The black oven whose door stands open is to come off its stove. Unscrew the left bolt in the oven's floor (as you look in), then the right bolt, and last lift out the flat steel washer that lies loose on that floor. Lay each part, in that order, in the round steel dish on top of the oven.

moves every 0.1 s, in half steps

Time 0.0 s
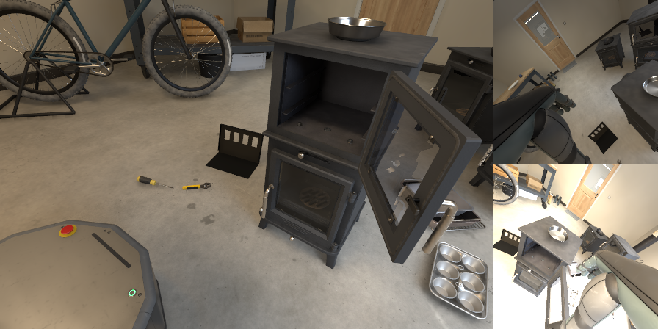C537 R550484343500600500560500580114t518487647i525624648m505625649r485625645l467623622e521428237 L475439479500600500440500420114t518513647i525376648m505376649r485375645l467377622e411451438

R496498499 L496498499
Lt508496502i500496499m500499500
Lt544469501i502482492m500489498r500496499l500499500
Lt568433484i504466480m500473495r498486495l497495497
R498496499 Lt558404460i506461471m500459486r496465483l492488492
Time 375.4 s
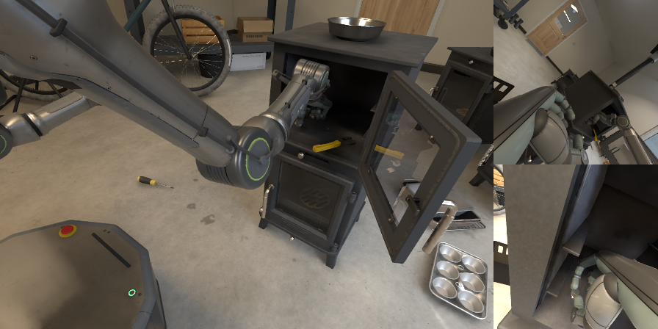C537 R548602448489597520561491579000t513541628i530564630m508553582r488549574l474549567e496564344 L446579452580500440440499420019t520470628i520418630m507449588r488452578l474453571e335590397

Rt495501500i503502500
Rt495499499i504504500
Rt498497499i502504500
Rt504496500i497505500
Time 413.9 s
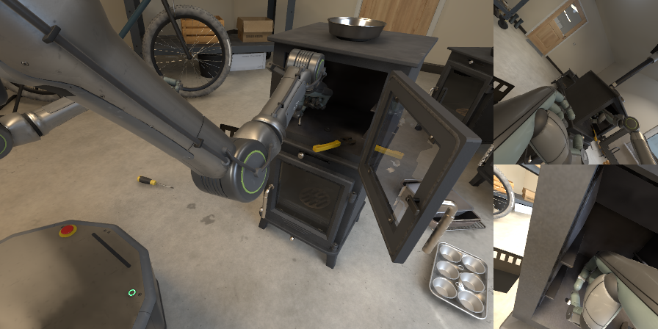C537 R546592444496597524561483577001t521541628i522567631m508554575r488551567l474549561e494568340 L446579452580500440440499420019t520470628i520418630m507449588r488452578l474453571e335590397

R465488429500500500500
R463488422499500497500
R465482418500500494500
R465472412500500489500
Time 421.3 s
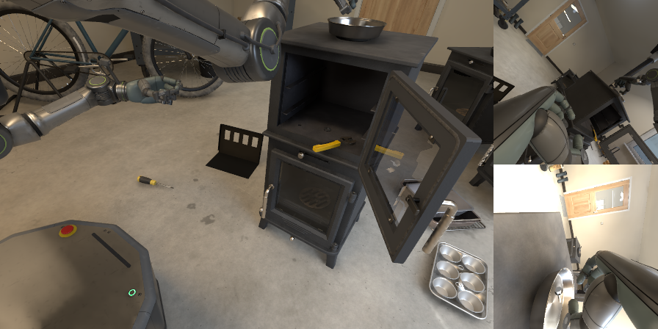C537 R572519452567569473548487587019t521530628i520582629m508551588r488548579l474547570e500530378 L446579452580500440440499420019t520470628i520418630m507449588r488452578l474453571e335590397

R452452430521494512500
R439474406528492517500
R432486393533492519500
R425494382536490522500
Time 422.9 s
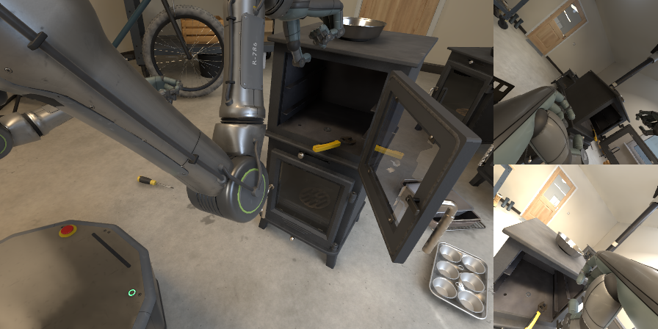C537 R540540403542589518574455551019t521530628i520582629m508551588r488548579l474547570e491573332 L446579452580500440440499420019t520470628i520418630m507449588r488452578l474453571e335590397

R494610476517548513500
R494600481515548512500
R497590486515548512500
R497578492515546512500
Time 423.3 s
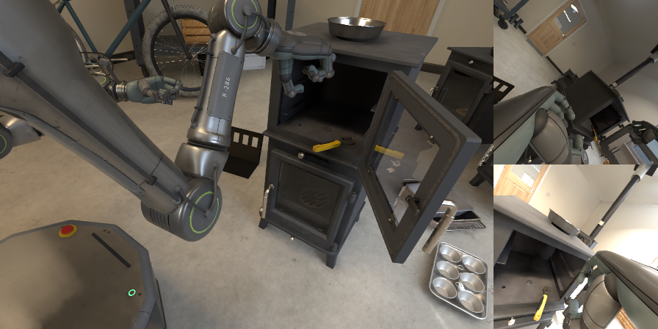C537 R539556400539591515587458526019t521530628i520582629m508551588r488548579l474547570e472581332 L446579452580500440440499420019t520470628i520418630m507449588r488452578l474453571e335590397

R499570497515546512500
R500564500515546512500
R502560501515546512500
R502558501515546512500
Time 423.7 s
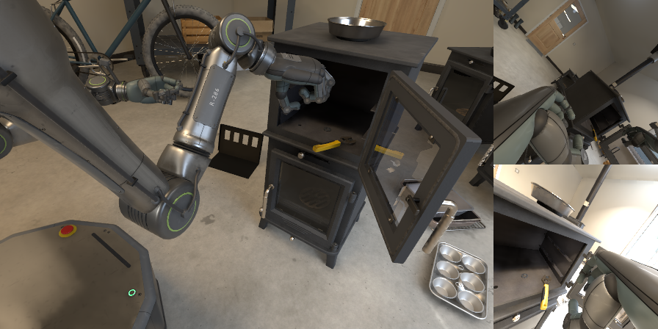C537 R539567399536592514593463500019t521530628i520582629m508551588r488548579l474547570e463583335 L446579452580500440440499420019t520470628i520418630m507449588r488452578l474453571e335590397

R502556501515546512500
R502556501515546512500
R502556501515546512500
R503556499517546513500
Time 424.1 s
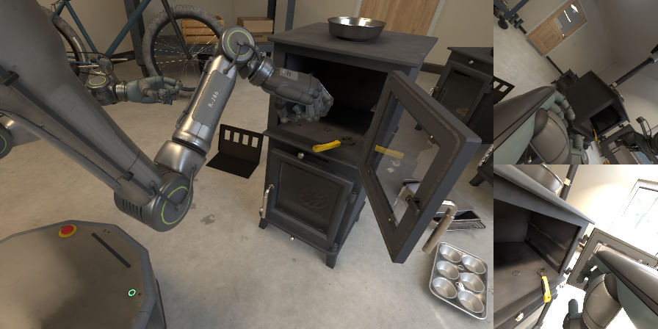C537 R539576400533594513592471473019t521530628i520582629m508551588r488548579l474547570e460582338 L446579452580500440440499420019t520470628i520418630m507449588r488452578l474453571e335590397

R504554501517544513500
R504554501517544513500
R504554501517544513500
R503556499517544513500
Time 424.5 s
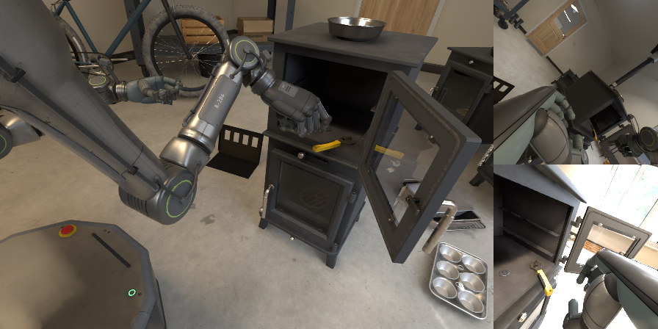C537 R540586400530594514584481449019t521530628i520582629m508551588r488548579l474547570e462581341 L446579452580500440440499420019t520470628i520418630m507449588r488452578l474453571e335590397

R504554500518542513500
R507550503517538513500
R514544508514534509500
R522538515512528509500
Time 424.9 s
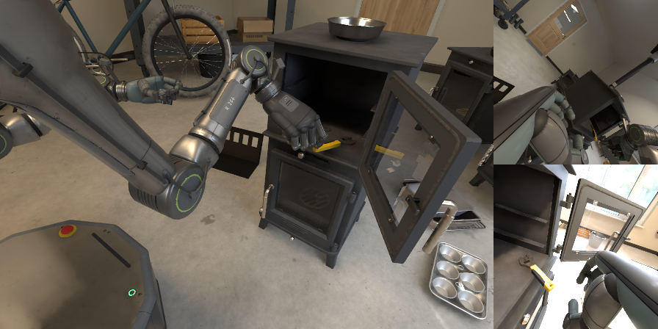C537 R541594401527595516571492431019t521530628i520582629m508551588r488548579l474547570e466579342 L446579452580500440440499420019t520470628i520418630m507449588r488452578l474453571e335590397

R532534523510524508500
R537530527508522507500
R537528527508520507500
R530520522507516505500
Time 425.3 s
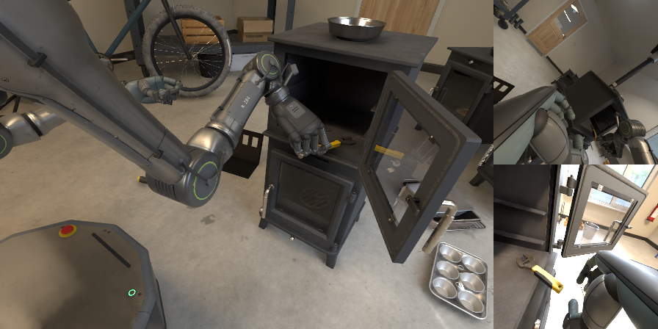C537 R546600405526595517562498421019t521530628i520582629m508551588r488548579l474547570e474575346 L446579452580500440440499420019t520470628i520418630m507449588r488452578l474453571e335590397

hold
R507504505
hold
hold
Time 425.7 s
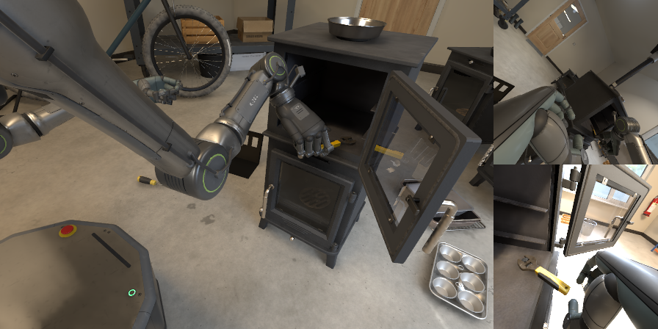C537 R548602406525595518558500419019t521530628i520582629m508551588r488548579l474547570e477573347 L446579452580500440440499420019t520470628i520418630m507449588r488452578l474453571e335590397

R500498500
R506500502501504498500
R512502507501508496500
R519502512502512494500
R521502512502514494500
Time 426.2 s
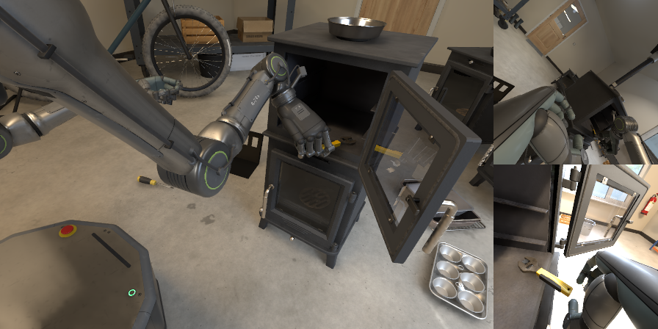C537 R550602407527595518556500417019t521530628i520582629m508551588r488548579l474547570e478572349 L446579452580500440440499420019t520470628i520418630m507449588r488452578l474453571e335590397

R521502512504514495500
R521502512504514495500
R519504512504514495500
R517504511504512495500
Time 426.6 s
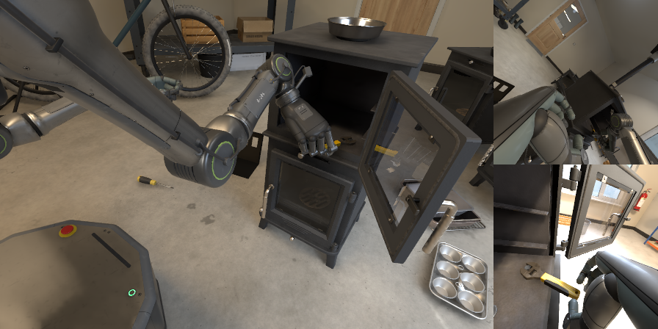C537 R554603409531593517549500413019t521530628i520582629m508551588r488548579l474547570e481569352 L446579452580500440440499420019t520470628i520418630m507449588r488452578l474453571e335590397

R512500509
R507498505501506498500
hold
hold
